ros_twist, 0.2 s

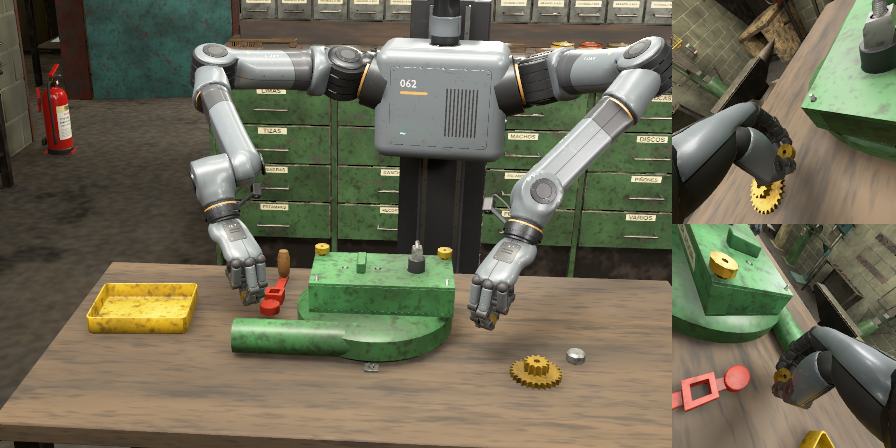R 612 -290 63, 0 0 -100, 73 68 0, 16, tips 16 31 123, 25 63 124, 6 64 124, -14 43 56. L 640 142 77, -1 0 -100, -89 46 1, 16, tips 16 -30 123, 25 -64 125, 6 -62 124, -13 -42 57. Base. Camera 1935 142 763, -91 -18 -38, -20 98 0

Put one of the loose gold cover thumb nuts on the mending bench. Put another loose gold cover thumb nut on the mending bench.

right_twist: {linear: {x: -0.012, y: -0.045, z: -0.081}, angular: {x: 0.00, y: 0.02, z: -0.44}}
right_gripper: {position: 0.001}
right_thumb: {thumb_x: 0.000, thumb_y: 0.000, thumb_z: 0.000}
right_index: {index_x: 0.000, index_y: 0.000, index_z: 0.000}
right_middle: {middle_x: 0.000, middle_y: 0.000, middle_z: 0.000}
right_ring: {ring_x: 0.000, ring_y: 0.000, ring_z: 0.000}
left_twist: {linear: {x: 0.012, y: 0.038, z: -0.104}, angular: {x: 0.02, y: -0.01, z: -0.79}}
left_gripper: {position: 0.001}
left_thumb: {thumb_x: 0.000, thumb_y: 0.000, thumb_z: 0.000}
left_index: {index_x: 0.000, index_y: 0.000, index_z: 0.000}
left_middle: {middle_x: 0.000, middle_y: 0.000, middle_z: 0.000}
left_ring: {ring_x: 0.000, ring_y: 0.000, ring_z: 0.000}
cmd_vel: {linear: {x: 0.000, y: 0.000}, angular: {z: 0.00}}
